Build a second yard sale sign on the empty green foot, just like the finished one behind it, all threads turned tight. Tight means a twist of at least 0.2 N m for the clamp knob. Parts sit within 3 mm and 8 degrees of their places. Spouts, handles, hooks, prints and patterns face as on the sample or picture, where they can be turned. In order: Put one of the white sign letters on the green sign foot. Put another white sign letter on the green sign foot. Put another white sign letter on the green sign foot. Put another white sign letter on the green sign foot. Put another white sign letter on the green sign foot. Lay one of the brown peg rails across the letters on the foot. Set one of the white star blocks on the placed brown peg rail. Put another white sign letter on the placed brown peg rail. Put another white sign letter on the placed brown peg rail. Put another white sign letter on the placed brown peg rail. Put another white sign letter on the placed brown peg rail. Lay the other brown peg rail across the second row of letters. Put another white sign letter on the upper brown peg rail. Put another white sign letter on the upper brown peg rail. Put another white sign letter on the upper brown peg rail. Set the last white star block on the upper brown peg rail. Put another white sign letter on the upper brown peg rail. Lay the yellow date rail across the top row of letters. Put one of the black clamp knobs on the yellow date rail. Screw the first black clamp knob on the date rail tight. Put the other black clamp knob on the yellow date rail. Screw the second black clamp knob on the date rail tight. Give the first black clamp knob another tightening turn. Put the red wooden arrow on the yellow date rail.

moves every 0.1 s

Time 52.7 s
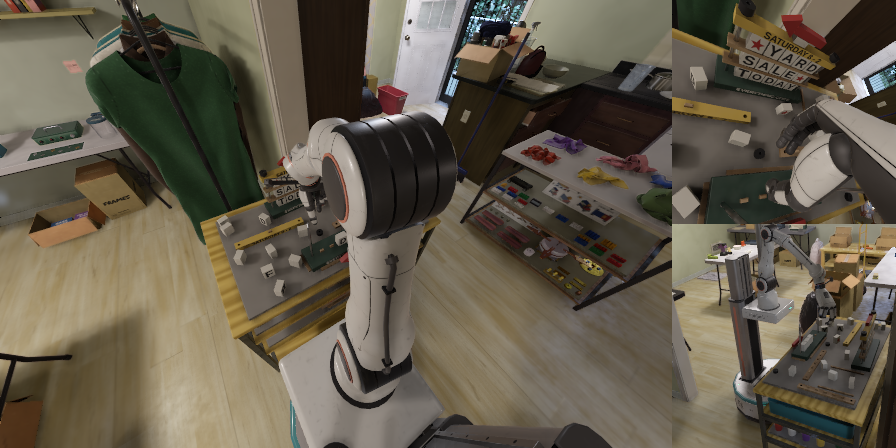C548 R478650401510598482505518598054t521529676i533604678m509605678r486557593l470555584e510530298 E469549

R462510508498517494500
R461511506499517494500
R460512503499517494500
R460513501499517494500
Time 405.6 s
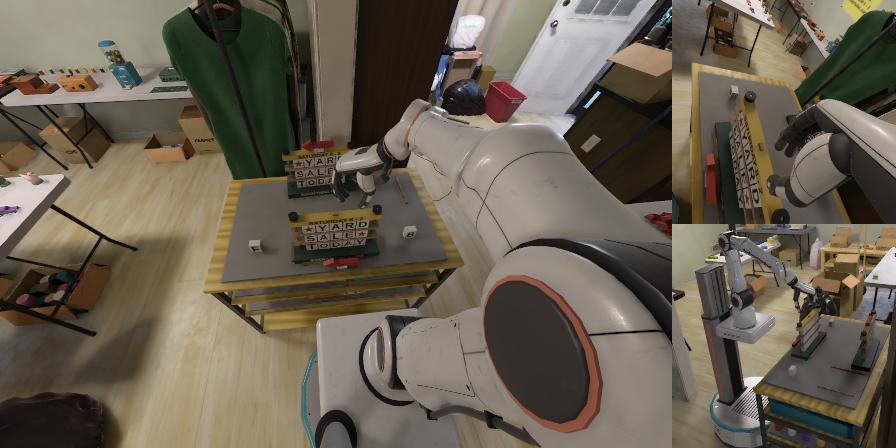C552 R513620370502600499417502556042t522535676i534598678m509598678r486557594l470555584e535527257 E494553

R524502503500482501500
R524503503499482500500
R524504503499482500500
R524504503500482500500
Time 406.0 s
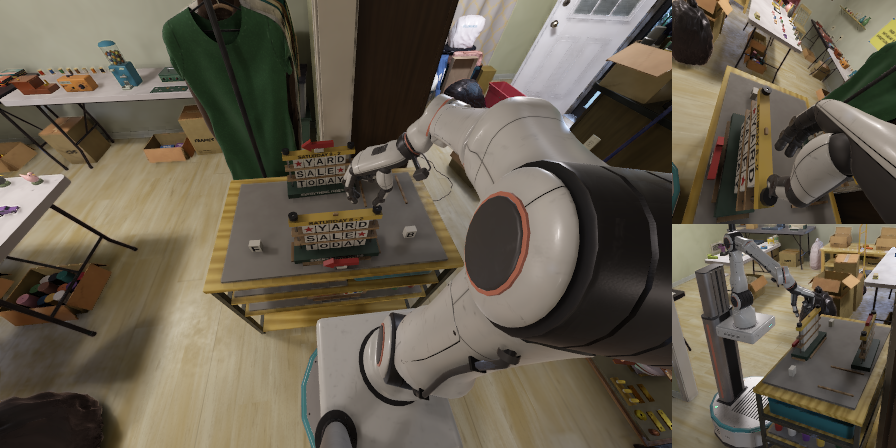C552 R522621371501600500406501534042t522535676i534598678m509598678r486557594l470555584e536526269 E494553

R524505504500482500500
R524506504499483500500
R519508502498487500500
R512509501499491500500
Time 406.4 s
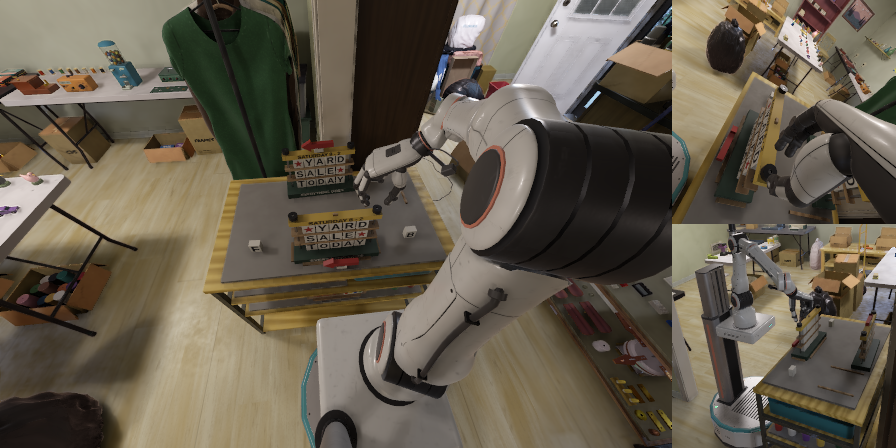C552 R532624373499600501400499509042t522535676i534598678m509598678r486557594l470555584e539527281 E494553

R506506500
R502502499499499499500
hold
hold
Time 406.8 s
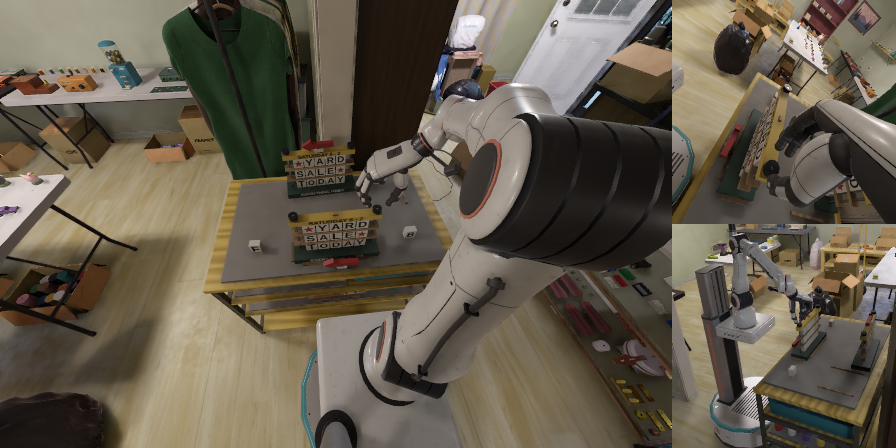C552 R533625373499600500400499507042t522535676i534598678m509598678r486557594l470555584e540528283 E494553

hold
hold
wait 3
R500507499
R500514499
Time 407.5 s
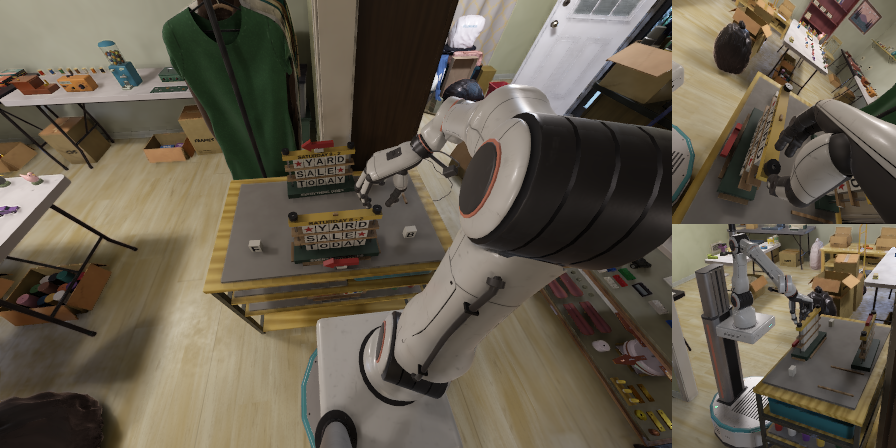C552 R533627373500600500400500507042t522535676i534598678m509598678r486557594l470555584e540528284 E494553

R500517499
R500514499
R500508499
hold
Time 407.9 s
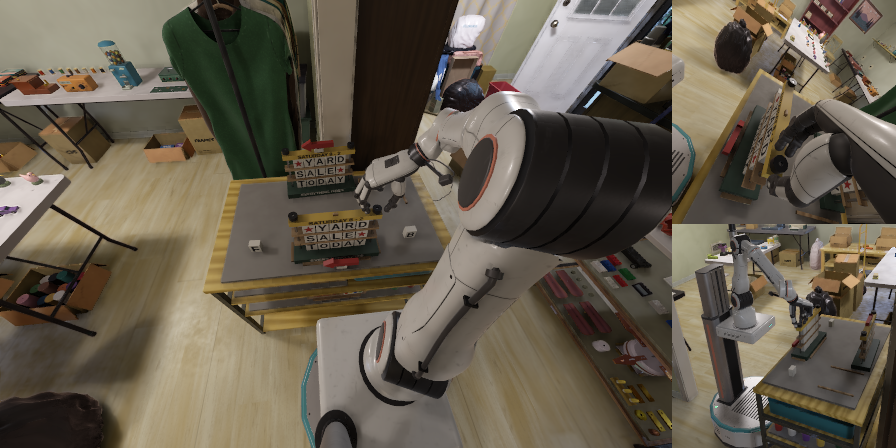C552 R533633373500600500400500507042t522535676i534598678m509598678r486557594l470555584e541528286 E494553

hold
hold
R501499500500501500500t500504500i500495500m500495500
R501500500500502500500
R500500499500502500500t500504500i500494500m500495500
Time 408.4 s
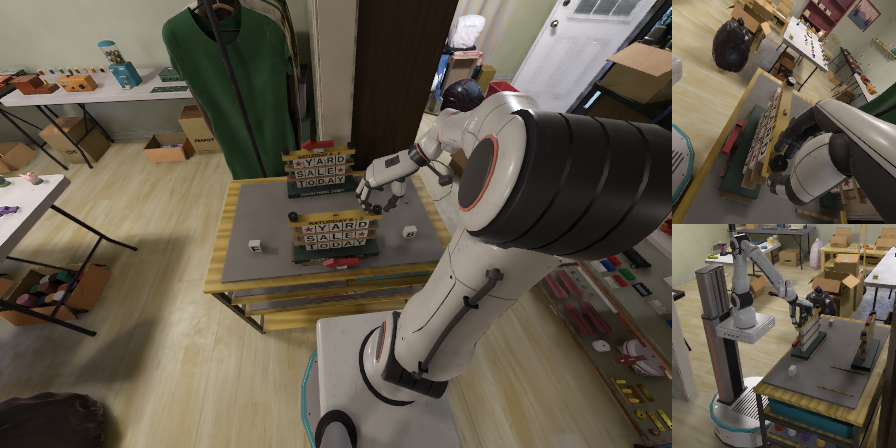C552 R533633373500600500400500509034t522538676i534594678m509594678r486557594l470555584e541528286 E494553

R500499499500503500500t500504500i500494500m500495500
R500498499500503500500i500494500m500495500
R500499500501503500500t499504500i500494500m500495500
Rt499504500i500494500m500495500
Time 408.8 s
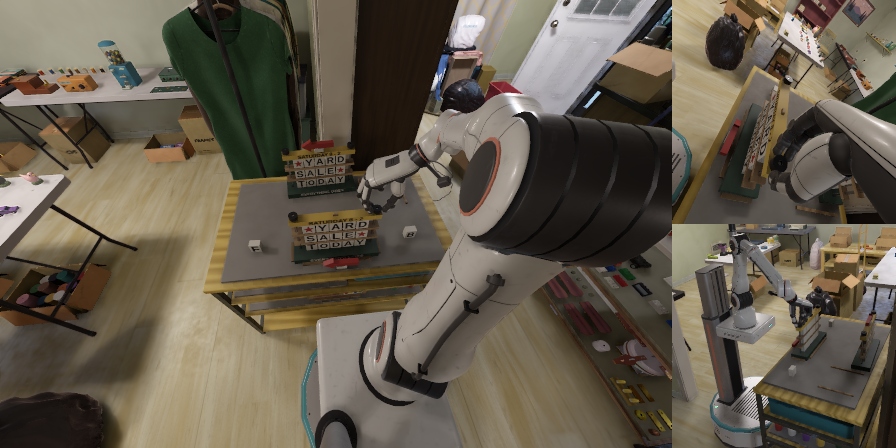C552 R533632373500600500401500513025t522542677i534587678m509588678r486557594l470555584e540528284 E494553

R501500499500506500500t499499500i500494500m500495500
R501500499500523500500t500501500i499498500m500499500
R501499499500540499500t501513496i498494497m499495497r500500498l500501498
R501499498500544499500t502525492i497489495m499489494r500500496l501500496
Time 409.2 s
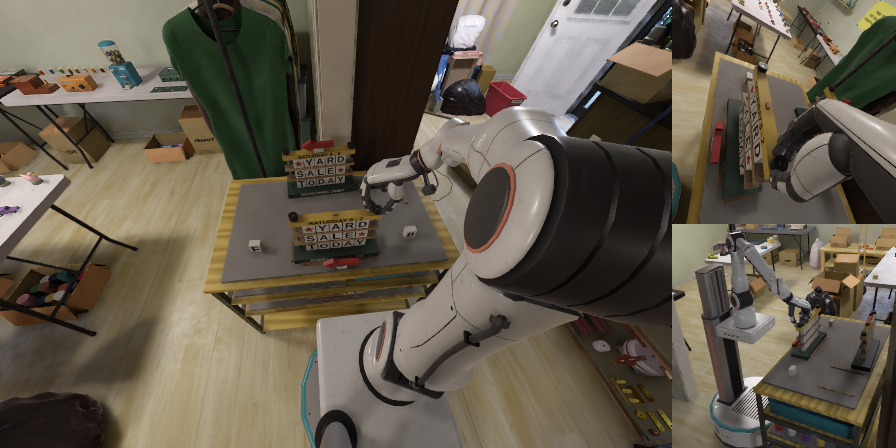C552 R533633373500600499414501552021t521544676i534585678m509588678r486557593l470555583e538527275 E494553

R501499499501540499500t503531489i497484494m499485493r500500496l501501496
R501498500502537499500r500500496l501501496
R501497500502530499500i497484494m499485493r500500496l501501496
R501497500502524499500t505528490r500501496
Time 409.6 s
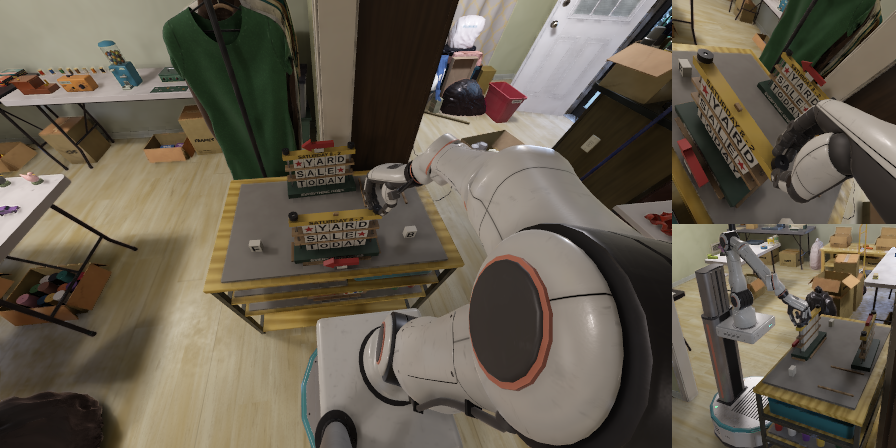C552 R533633373499600499447501585018t519546675i534584678m508587677r486557588l470556579e533527258 E494553

R502498500501521499500m500484493r500501496l500501497
R502497500501522499500m500485494r500501496l500501497
R502497500501521499500
R501497500501518499500t506528490r500501496l500501497
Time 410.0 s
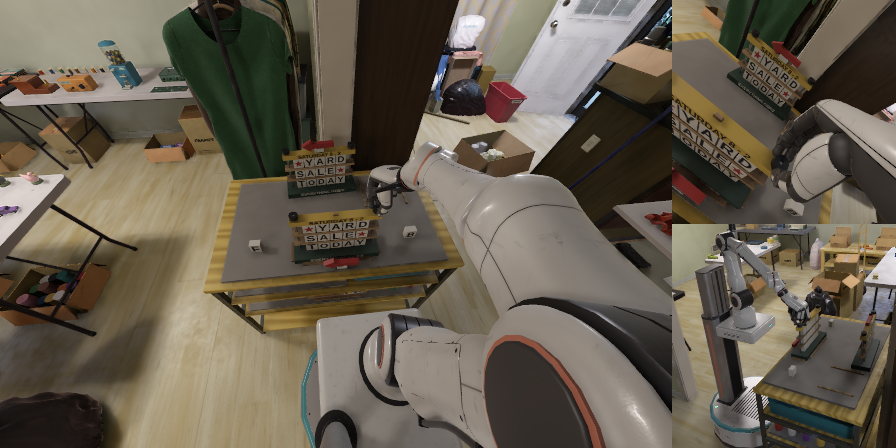C552 R533633373499600500480500598018t520546675i534584678m509587678r486558583l470557575e533528249 E494553

R501497500500517499500
R501497500500517499500t506527491r499501497l500501498
R501498500500516499500t506526492i497485495r499502498l500501499
R501498500500516499500t505523492i497486495m500487494l500501499
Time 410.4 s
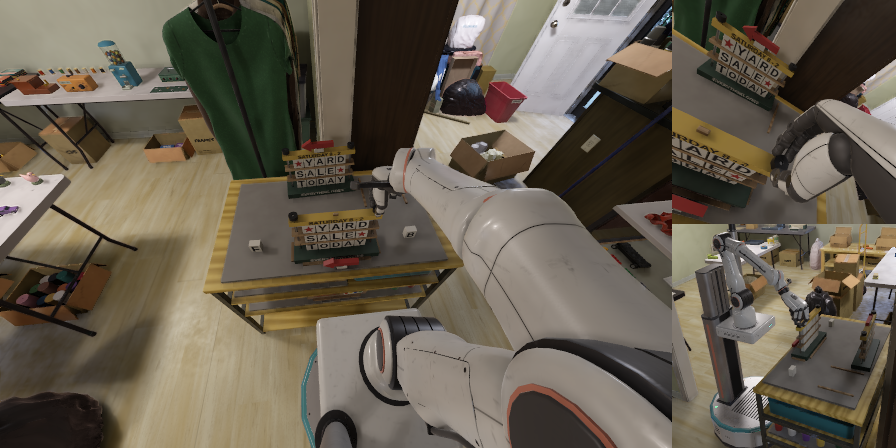C552 R533633373500600500505500600018t521546676i535584678m508586678r486560580l469559572e535529246 E494553

R500498499500516500500t505527491i496485495m500486494r500502499
R500498499500518500500t505524492i496486495m500488495
R500498499500519500500t505520494i497488496m499488495
R500498500500520499500t505523492i497485495m499487494
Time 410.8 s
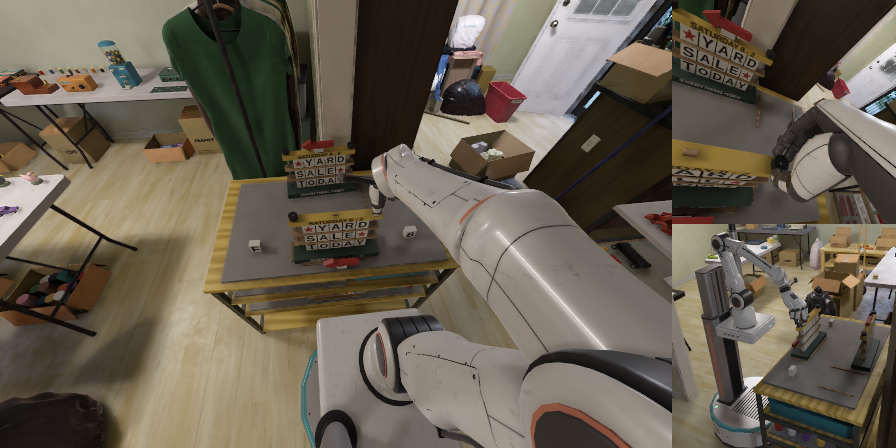C552 R533633373499600500531500595019t520546676i534585678m509587678r486561579l469559572e537529245 E494553

R500498499499520499500t506527491i497484494m499485493
R501498499499520499500t507528490i497484494
R501498499499526500500m500484493
R501498499499536500500t507525492i497485495m500486494
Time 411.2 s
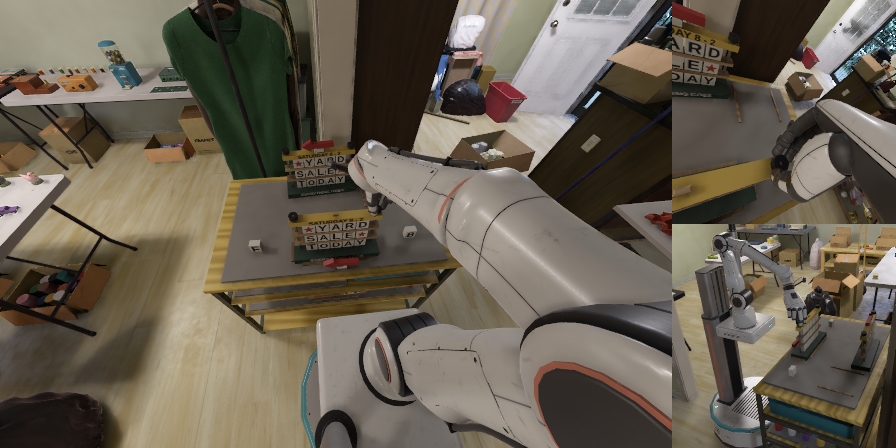C552 R534633373499600500563500577018t520546676i535584678m509587678r486561579l469559572e539528251 E494553

R500499500499540499500t506520494i497488496m500488495
R500499500499533499500t507524492i496486495m499487494
R500499499499523499500t507527491i496485494m499485493
R500498498499520500500t507529490i496484494
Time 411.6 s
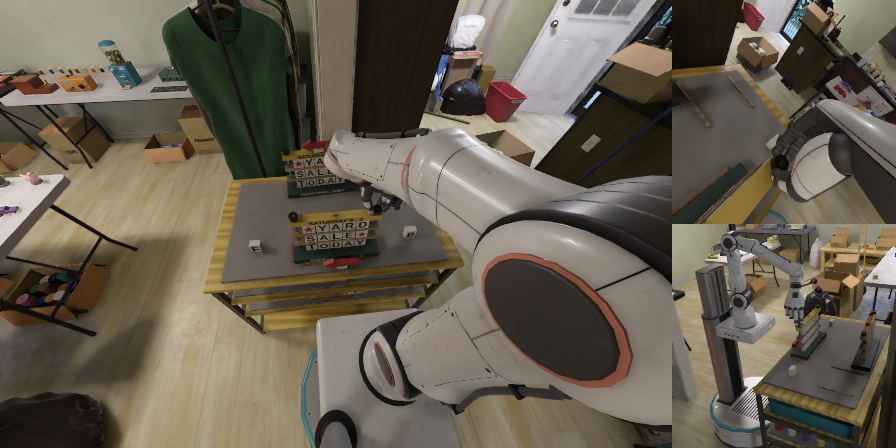C552 R533633373500600501591499542018t519546676i534584678m509587678r486561579l469559572e537526265 E494553

R501498499499519500500
R501499499499519500500t508528490m499484493
R500499499499519500500
R501498498499520500500
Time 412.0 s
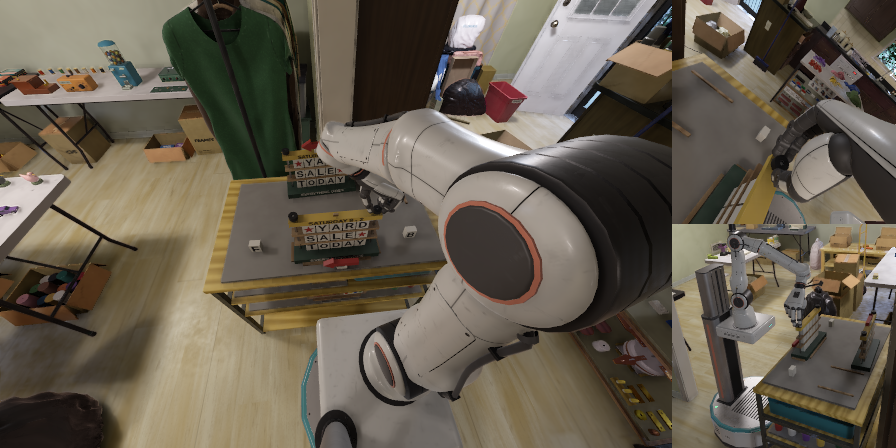C552 R533633374500600501599500514018t519546676i534584678m509587678r486561579l469559572e534527274 E494553

R501498498499519500500
R500499499499519500500t510529490
R500499499499519500500
R500498499500520500500
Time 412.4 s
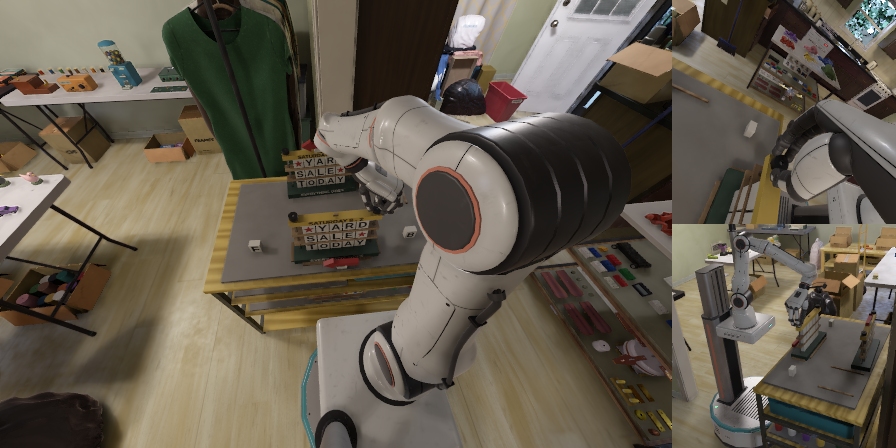C552 R534633373500600500599500486018t521546676i534584678m508586678r486561579l469559572e531528283 E494553

R500498498500520500500
R500498498499519500500
R500499498499519501500
R500499499500519501500
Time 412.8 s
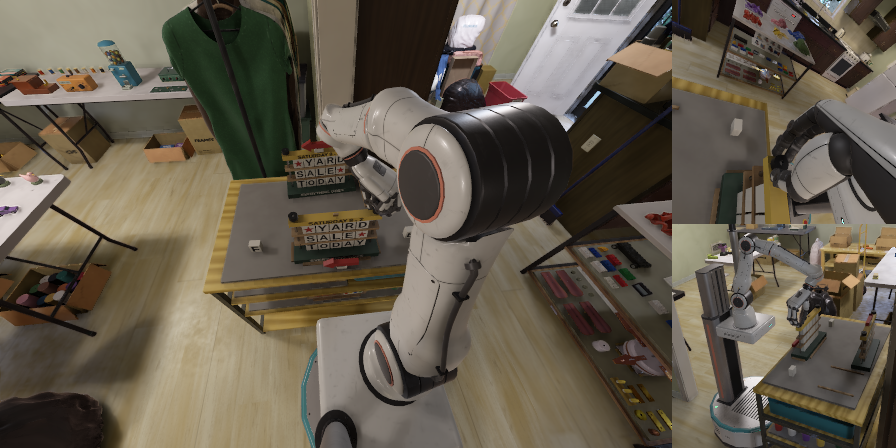C552 R534633373500600500592500461018t520546676i535584678m509587678r486561579l469559572e529529291 E494553

R500498498500519500500
R500499498499519500500
R500499498499520500500
R500499498500520501500
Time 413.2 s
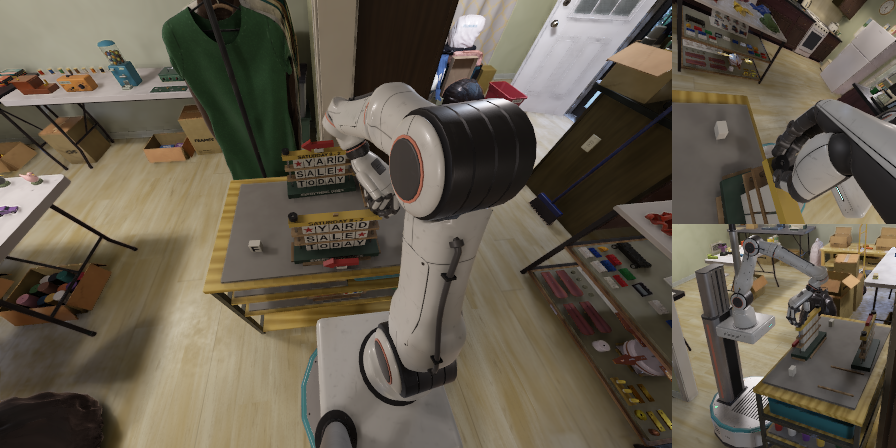C552 R534633374501600500576499435018t515547675i535583678m509589678r486561579l469559572e528532298 E494553

R499499497500519501500t515528490i496484494m499482492
R500499498500494500500
Rt520528490m499481491
R500498497500495500500
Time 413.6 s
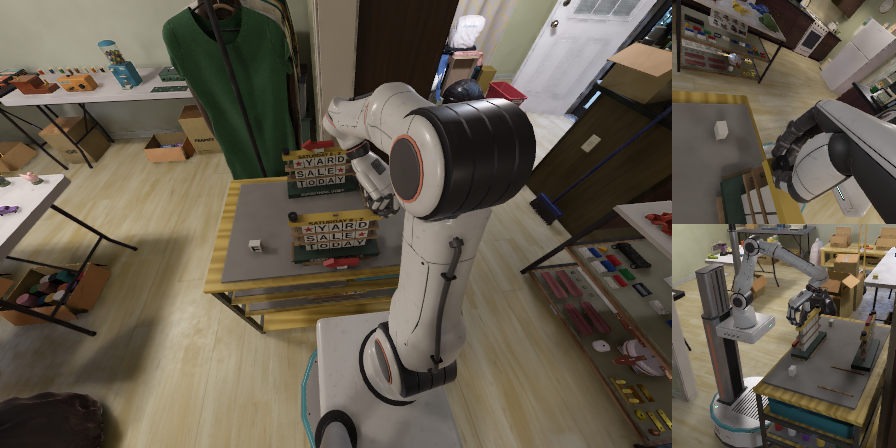C552 R534633374501600500577500437018t516546675i535582678m509588678r486561579l469559572e528532298 E494553

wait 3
Rt510517495i497492497m499490496
Rt501502500i500499500m500499500
Rt500499500i500501500m500501500
Rt501499500i500502500m500501500
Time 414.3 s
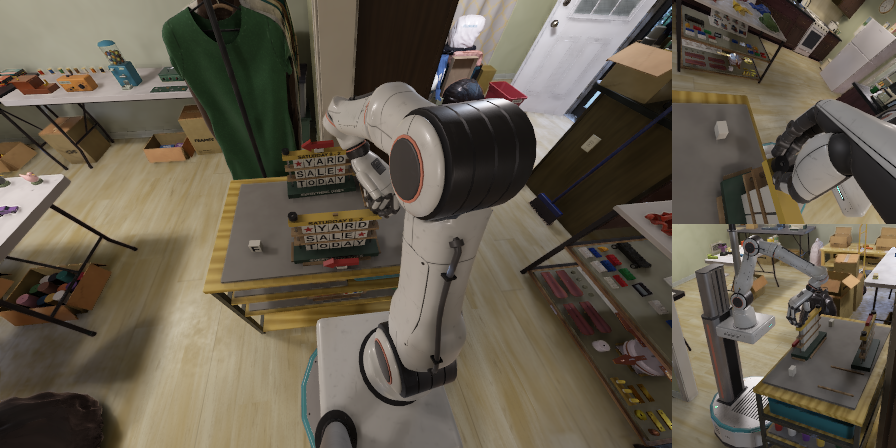C552 R534633374501600500578500437021t515544676i535583678m509589678r486561579l469559572e528532298 E494553

Rt501499500i500502500m500502500
Rt501498500i500502500m500503500
Rt503493500i500511500m500508500r500498503l500499502
Rt505490500i500514499r500497509l501497508
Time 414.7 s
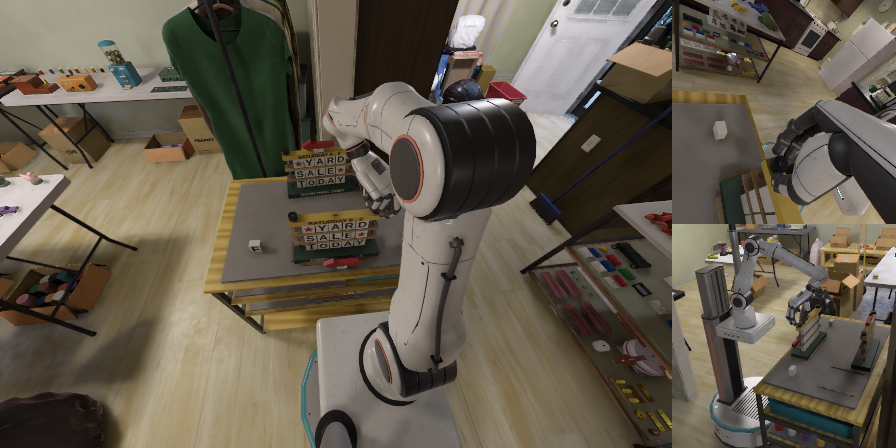C552 R534632374501600500577500436032t517539676i535591678m509594678r486560581l469559573e528532298 E494553

Rt505494501i498511500r500499507l501498505
Rt503499501i499504500r500499504l502496505
Ri499499501r500500503l501498504
Ri500498500l501498504
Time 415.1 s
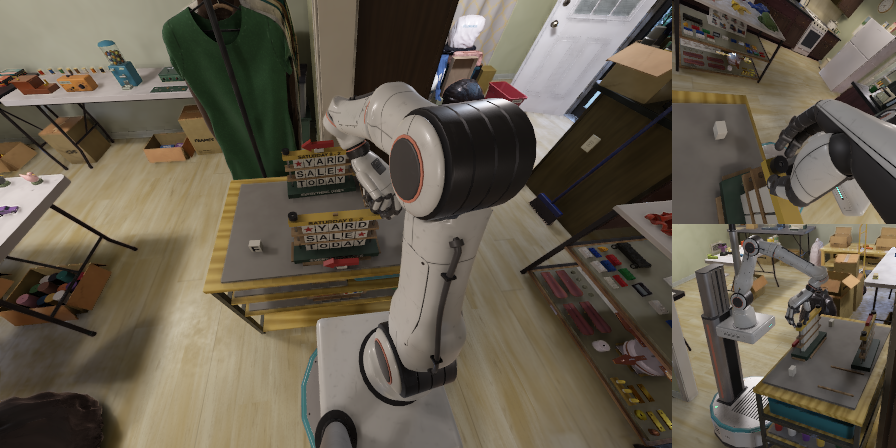C552 R534632374501600500577500436041t521535677i534598678m509597678r486558588l470555581e528532298 E494553

Rr500500503
Rr500500503l500500502
Rr500500503
R500496499t500499500i500502500m500502500r500500503l500501502
R499488499500501500500r500499502
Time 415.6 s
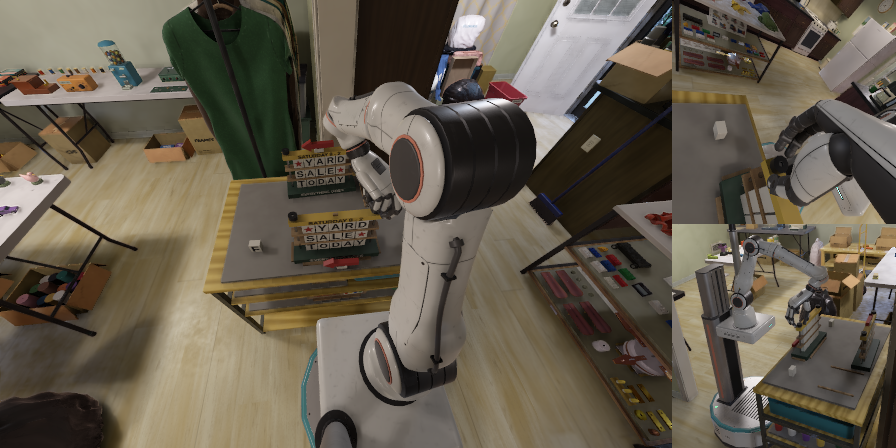C552 R534632374501600500577500436040t521536677i534597678m509597678r486558592l470554583e528532298 E494553

R496481497500504502500
R491480493500508506500
R487485488501511508500
R487493482501513510500
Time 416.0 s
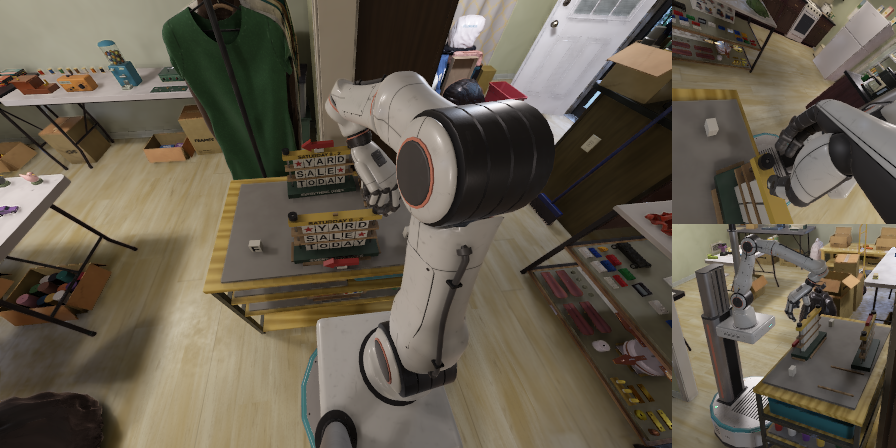C552 R529625371494600501570505428043t521535677i534599678m509599678r486557594l470555584e529530294 E494553

R489501478501514510500
R491506475502514510500
R493509473503514510500
R493512472503514510500
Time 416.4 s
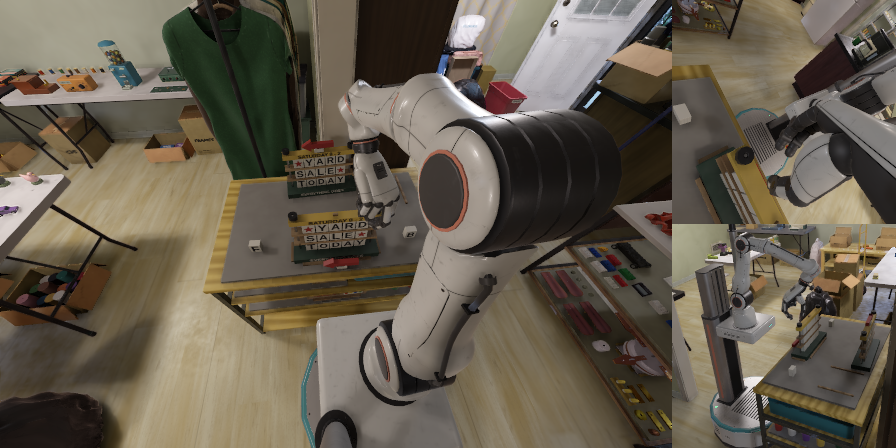C552 R524627361480598508551517416043t521535677i534599678m509599678r486557594l470555584e533528285 E494553

R493517472504514510500
R491523474504514510500
R491529475505514510500
R491536476505513509500
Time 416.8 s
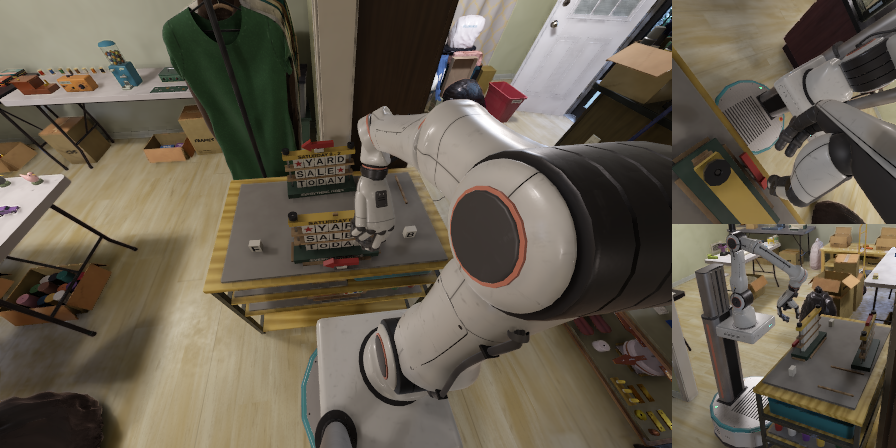C552 R519637351469593520529529409043t521535677i534599678m509599678r486557594l470555584e535526273 E494553

R491542478505512508500
R492546482505510507500
R492547488504508505500
R491544494503505503500
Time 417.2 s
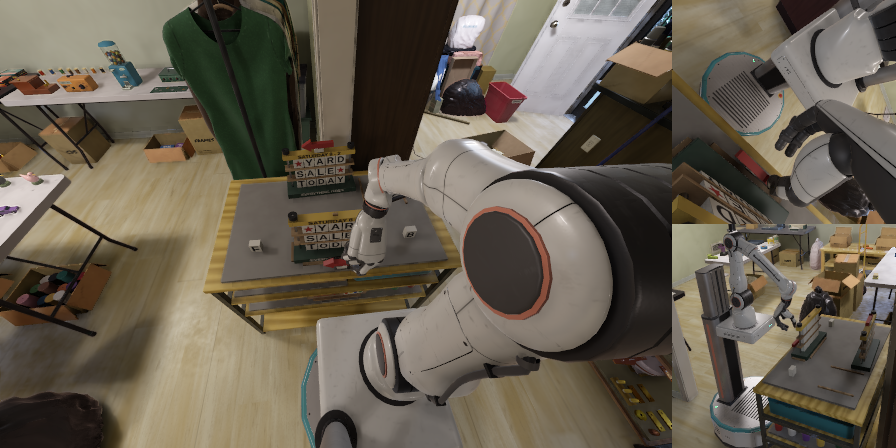C552 R515654345464588531512538408043t521535677i534599678m509599678r486557594l470555584e535526270 E494553

R491539498502503502500
R493527501501502502500
R496516502
R499506502
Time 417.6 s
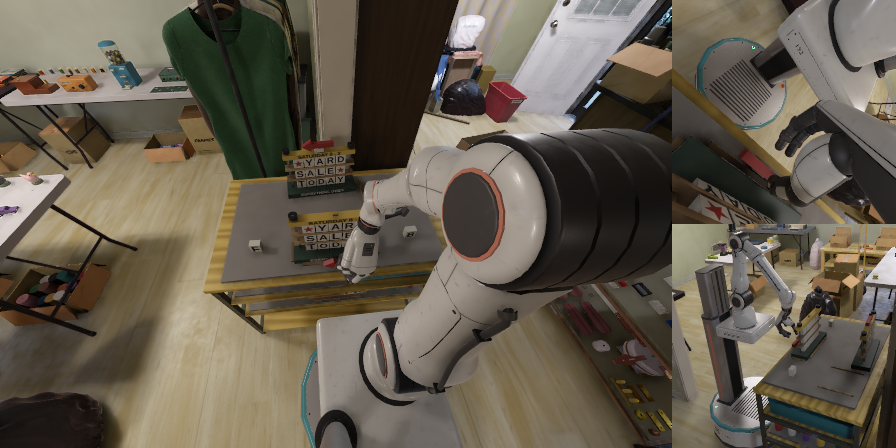C552 R511669345464586535506540409043t521535677i534599678m509599678r486557594l470555584e535527279 E494553

R500501501
hold
hold
R498507502501499500500
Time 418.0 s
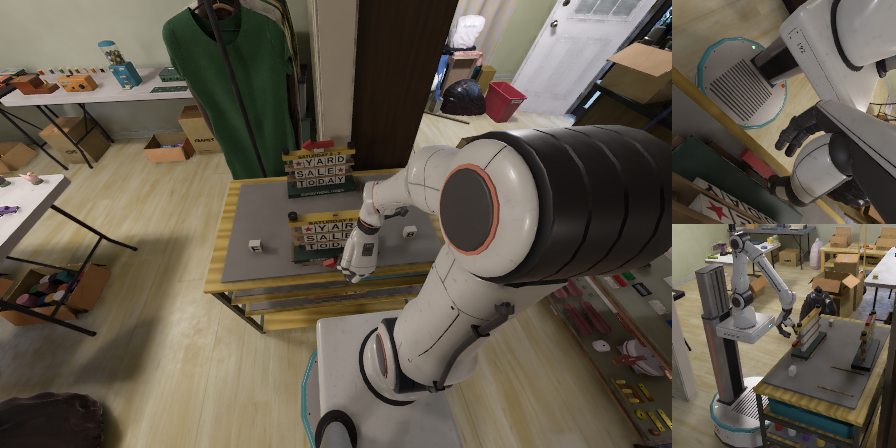C552 R511670345463586535506540409043t521535677i534599678m509599678r486557594l470555584e535527280 E494553

R496515505
R492522508
R490525510
R491523508
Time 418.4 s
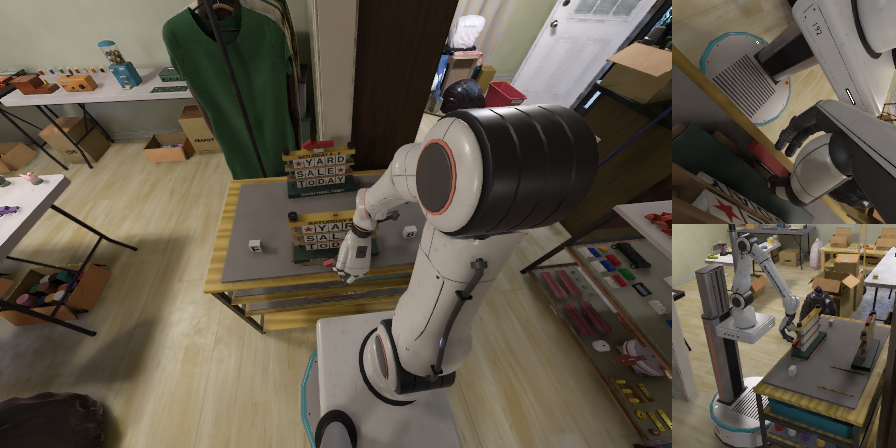C552 R507680349463586535507540409043t521535677i534599678m509599678r486557594l470555584e533529291 E494553

R494516505
R497507502
R500501500
hold
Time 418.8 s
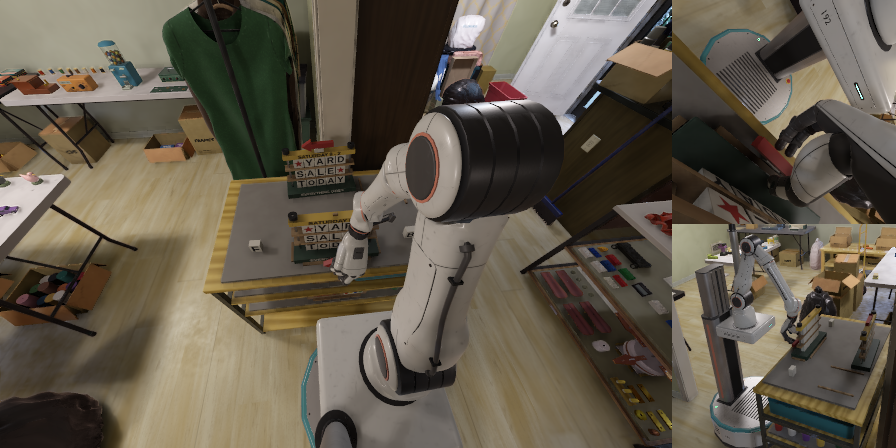C552 R506683350463586536507541409043t521535677i534599678m509599678r486557594l470555584e532531296 E494553

hold
Rt500504500i500497500m500496500
Rt500510500i500492500m500491500
Rt500513500i500488500m500487500
Rt500512500i500488500m500488500
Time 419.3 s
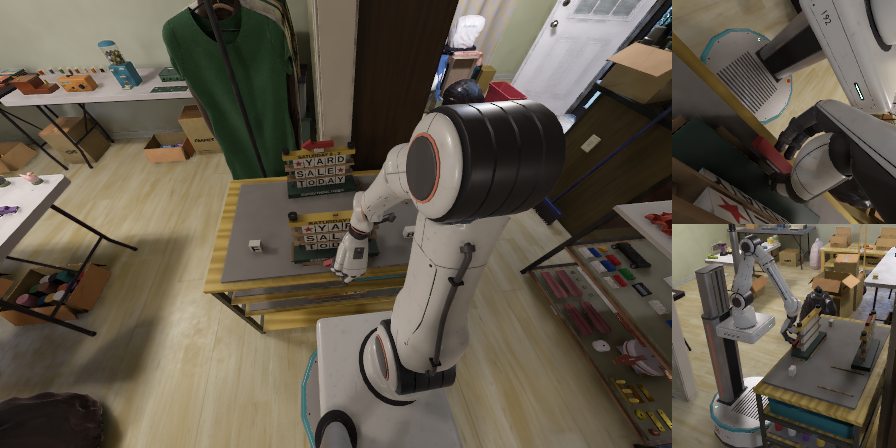C552 R506683350463586536507541409030t520540677i534592678m509591678r486557594l470555584e532531296 E494553

Rt501506498i499498499m500497499
Rt502508497i499499498m500500498r500500498l501501498
Rt502513497i499494498m500496498r500501496l501501497
Rr500500496l501501497
